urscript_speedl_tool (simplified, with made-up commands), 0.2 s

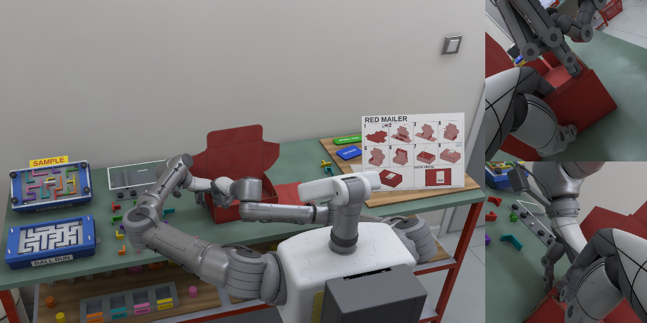R -80 1179 1437, -20 94 26, -57 -33 75, 0, tips 22 47 87, 19 51 134, 6 47 81, -11 44 72. L -105 1247 1489, 17 98 4, -95 18 -26, 3, tips 18 -43 131, 25 -63 135, 6 -63 134, -11 -63 131. Base. Camera 1274, 1 57 82, 100 -1 0

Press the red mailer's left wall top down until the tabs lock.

right: speedl(in_tool([0.002, -0.017, 0.037, 0.00, 0.00, 0.00]), a=5)
right: rq_move(255)
right: set_thumb([0.000, 0.000, 0.000])
right: set_index([0.000, 0.000, 0.000])
right: set_middle([0.000, 0.000, 0.000])
right: set_ring([0.000, 0.000, 0.000])
left: speedl(in_tool([0.008, 0.007, 0.017, 0.00, -0.02, -0.09]), a=5)
left: rq_move(255)
left: set_thumb([-0.005, 0.000, 0.000])
left: set_index([0.000, 0.000, 0.000])
left: set_middle([0.000, 0.000, 0.000])
left: set_ring([0.000, 0.000, 0.000])
set_base([0.000, 0.000, 0.00])
